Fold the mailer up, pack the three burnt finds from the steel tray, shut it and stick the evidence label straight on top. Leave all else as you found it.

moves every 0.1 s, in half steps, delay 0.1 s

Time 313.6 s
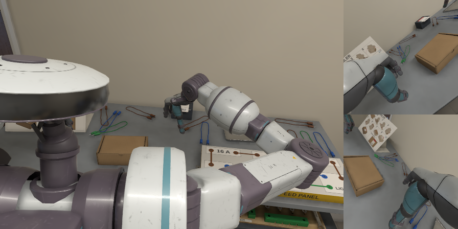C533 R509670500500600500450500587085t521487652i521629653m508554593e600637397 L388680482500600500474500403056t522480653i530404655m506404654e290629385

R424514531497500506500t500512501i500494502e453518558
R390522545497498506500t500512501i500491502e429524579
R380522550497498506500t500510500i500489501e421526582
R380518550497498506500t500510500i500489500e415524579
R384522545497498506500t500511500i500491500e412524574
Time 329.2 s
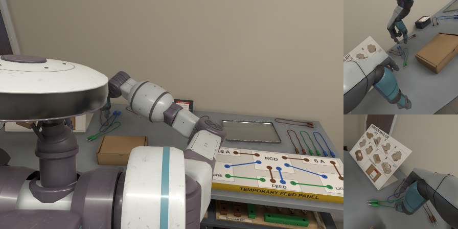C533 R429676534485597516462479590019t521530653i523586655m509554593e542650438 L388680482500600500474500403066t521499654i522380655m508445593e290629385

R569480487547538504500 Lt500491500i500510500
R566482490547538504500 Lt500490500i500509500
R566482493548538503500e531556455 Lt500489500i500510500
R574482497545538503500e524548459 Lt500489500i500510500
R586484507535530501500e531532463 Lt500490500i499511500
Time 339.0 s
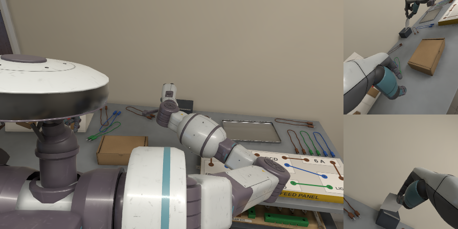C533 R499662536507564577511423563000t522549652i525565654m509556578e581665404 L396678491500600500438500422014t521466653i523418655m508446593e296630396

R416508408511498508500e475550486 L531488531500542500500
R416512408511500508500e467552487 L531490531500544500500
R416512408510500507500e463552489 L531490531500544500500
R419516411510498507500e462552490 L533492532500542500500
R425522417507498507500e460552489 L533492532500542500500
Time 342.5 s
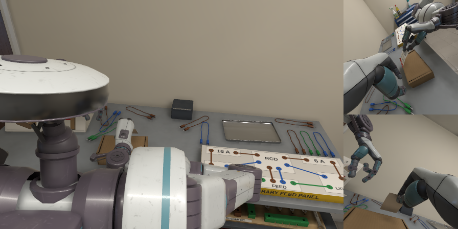C533 R457677490500554584517417554000t522550653i525566655m509556578e567674411 L415673510500600500400500496014t521466653i523418655m508446593e323634425

R497530492e497508494 L508504506
R500528489e497510492 L508504506
R500528486e499512490 L508504506
R500526483 L508504506
R501524484 L508504506501500501500
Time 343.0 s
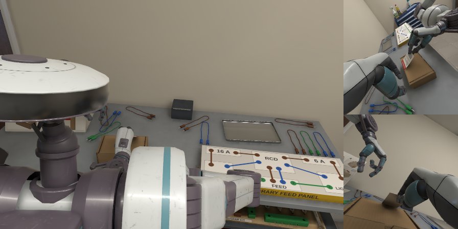C533 R457685487500554584517417554000t522550653i525566655m509556578e567677408 L417674511500600500400500497014t521466653i523418655m508446593e325634427

R501524487 L508504506
R500524489 L508504506
R499514493
L501502501
Rt503508497
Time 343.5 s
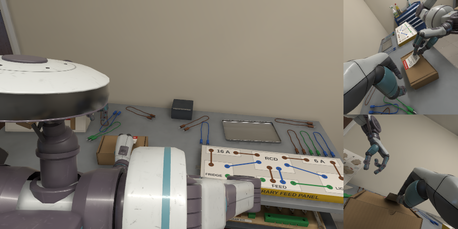C533 R457690484500554584517417553000t522550653i525566655m509556578e567679406 L419675513500600500400500497014t521466653i523418655m508446593e327634428

hold
R501502501497500500500 L507502499497500500500
R501502504486500500500e501490507 L535512490487500501500
R501502504473500499500 L569522482476500501500
R503502506466498500500 L588528477470500501500
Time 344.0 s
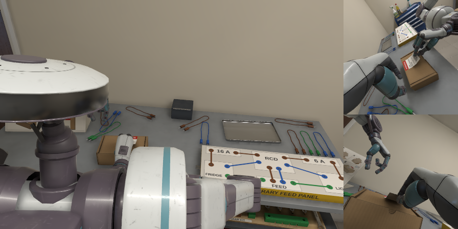C533 R457690485500560580517421559000t522550653i525566655m509556578e567678407 L424676511499600494400499497014t521466653i523418655m508446593e333635432

R503504506466496500500e506478514 L588530477469500503500e571512540
R501502507466496500500 L582528477472500503500e568512534
R501500504469498500500 L574526477476500501500e559514525
R501502501480498500500 L562530474e540518514
R500500500 L552530476e523518506
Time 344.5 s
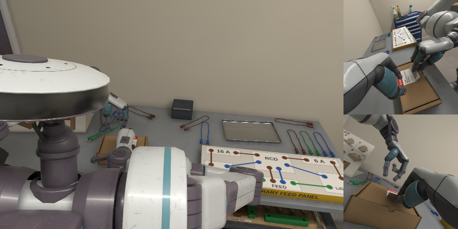C533 R457692485498580559516442580000t522550653i525566655m509556578e568673411 L446684504497595469400496497014t521466653i523418655m508446593e349640440

L541530476
L531528480
L517526483
L506522486
L500514492
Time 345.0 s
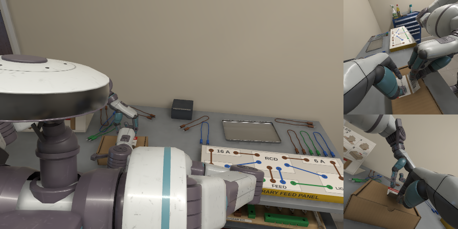C533 R457692485498581558515443580000t522550653i525566655m509556578e568673411 L454691498497595469400496497014t521466653i523418655m508446593e351643439

hold
hold
hold
L500504500
L500512500
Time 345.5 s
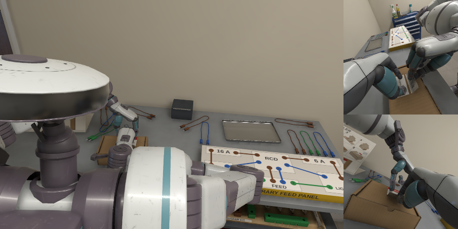C533 R457692485498581558515442580000t522550653i525566655m509556578e568673411 L454693497498595469400497497014t521466653i523418655m508446593e350645439

L500520500499498501500
L500522500
L500522500
L500528500i499499501
L500532500499500501500
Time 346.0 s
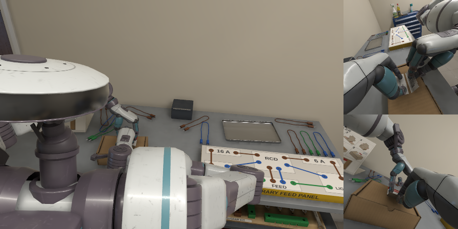C533 R457692485498581559515442580000t522550653i525566655m509556578e568673411 L454695497498595469400497496013t522466653i524419654m508446593e351646439

L497534500t500497500i499499500m500500499
Lt500493499i500502499m500500496
L496536499t500494499i500501500
Lt500493499i500503500m500500496
Lt500491498i500505499m500500496
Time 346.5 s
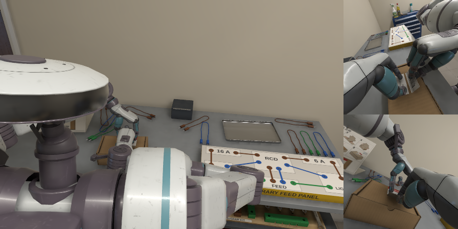C533 R457692485498581559515442580000t522550653i525566655m509556578e568673411 L455695498498595469400496496013t522466653i524420654m508446589e352646439

Lm500500496
R500498506t502504499i501496499 Lt499493499i499503500m500500496
R501496507t499500500i500499500 Lm500500496
R501496507t500499500i500501500 L494532500i500503500m500500496
R501496510 L494532500t499497500i500502500m500500496
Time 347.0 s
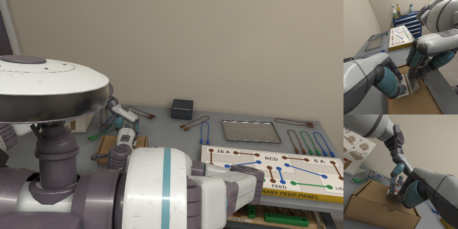C533 R457692485498581558515442580000t523548653i525566655m509556578e568673411 L455695497498595469400497496008t523462652i524422654m509445583e352646439

R501496510t500500499i500502500 Lt499499500i500501500m500499498
R501496510t500499500 Lt498501500i499500500m500500501
R500496508t499495500i499506500m500500501 Lt498502500i499499500m500500504
R500496506t499491500i499509500m500499506 Li499498501m500501505
R501492496503500500500t499490500i499508500m500496507 Lt498503501m500500505
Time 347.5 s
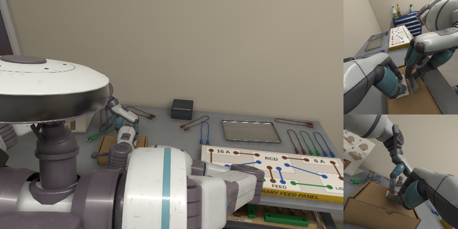C533 R458691486498581558515442580000t522544653i524570655m509556579e568672411 L455695498498595469400497496008t523461652i524422653m509445583e352647439

R501480482507500499500t499493499m500500506 Lm500500504
R499466467511500500500m500500504 Lm500500503
R497456458514500500500t498501498m500500503e504498499 Lm500500502
R497458460513500501500t498505498m500500503e504494501 L493528501t494502500i498494501m500500502
R499470476t499510498m500500503e501494501 L494530503
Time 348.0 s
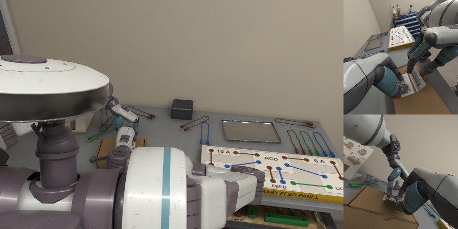C533 R458685481499574567515434574017t522528654i524577655m509554588e569673410 L455694497498595468400497496006t529462653i525426653m509446589e351646439

Rt499512498m500500503e501498501 Lm500500502
Rm500500503 L496532501i498493502
Rt501504500m500501503
Rt501501501 L497528500i499495502
L499530501m500500499
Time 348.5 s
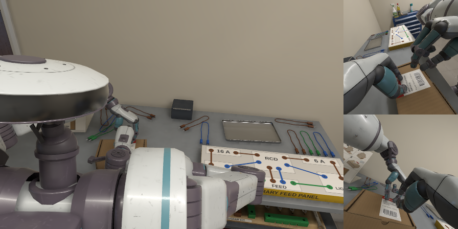C533 R458683479499574567516434574006t521540653i524577655m509554593e569673410 L455695497498595469400496496007t526463652i524425653m509446591e351646439

R500506506t500499500
R500506508 Li499494502
L496530501
L496532501m500500501
hold
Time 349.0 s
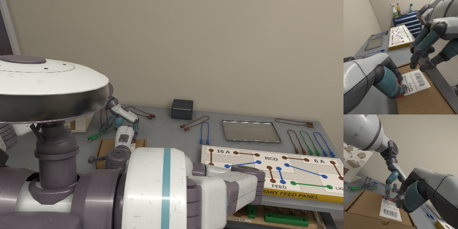C533 R458683479499574567516434574007t521539653i524577655m509555593e569673410 L455695497498595469400496496007t526463652i524426653m509446590e352646439

hold
R523506491504494496500t500496500i499504500 L494522500t495502501i498493502m500500501
R544510476510488490500t500493500i499508500 L493514499500498503500t495503501i498492502m500500501
R554510469513486490500t500490501i499510500e575472450 L493504499501496501500t496505501i499492502m500500502
R554508469513488490500t500489501i499511500e572468448 L494496500501496501500i499492501
R552508470513488490500t500491500i499509500e569466445 L493486501t498505500i499493501
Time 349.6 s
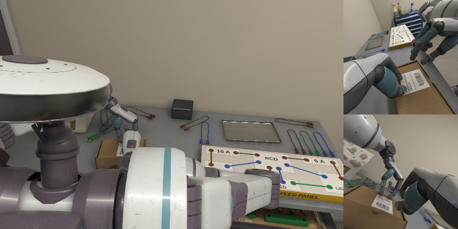C533 R468684474498569573504427569022t521529654i523587655m509555593e583668400 L454695497498595469400496494013t522466653i524419654m509446592e349646438

R552506476510490490500e565462446 L494480503501498501500t499502500i499495501
R555508493503494494500e557462452 L497494506499498501500i500499500
R557504511e548458460 L500504511
R558504524496500499500 L501518510497500500500i500501500
R558502527494500500500 L500524506
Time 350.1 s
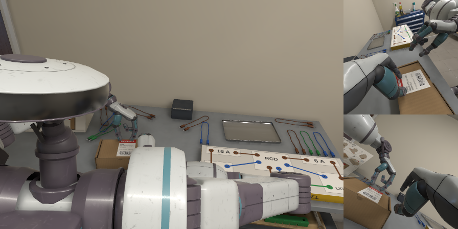C533 R483685473498566575497425566030t521523653i522593655m509555593e597657389 L453693499498595469400495493017t521468653i523416655m509446593e350645438

R557502523494500500500 L499524501
R558500521494500500500 L499520499
R557500523494500500500e534458469
R558502527494500500500e532458470 Li499499500
R557502528e530460470 L497514500
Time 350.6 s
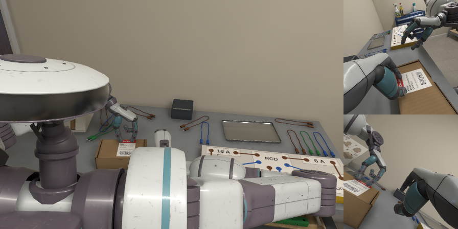C533 R497685478497569572497428569030t521523653i522593655m509555593e605649381 L453695499499595469400497493017t521468653i523417655m509446593e351646438

R552502524497500500500 L497506500t500499500
R533500516497500500500 L496496499
L496488496i499499501
L500484483504500501500e482486496
L501488467507500501500
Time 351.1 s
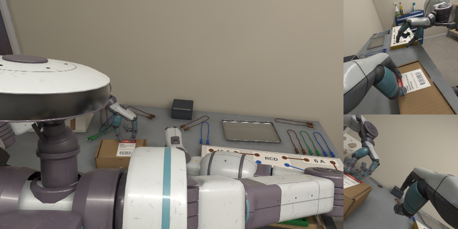C533 R506685482497571570497430571030t521523653i522593655m509555593e610642375 L453693498498595470400495493017t521467653i522415655m509446593e349645438

R501500499 L501492456508500500500i500501500
L501494453507500499500i500501499
L500496458507500499500
L501500459507500499500
L501506462507500499500
